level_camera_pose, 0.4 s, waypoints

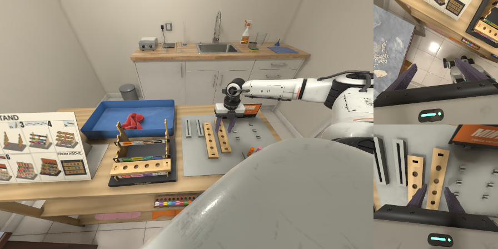R 201 511 466, 0 100 0, 100 0 2, 58. L -450 238 -33, 0 100 0, 80 0 60, 128. Base. Head -37 45. Camera 562, 0 71 71, 100 0 0
R550628367500600500600500502058 L387559242500600500580500560128 B500500500 E500500

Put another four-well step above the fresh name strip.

R550633367500600500600500501058
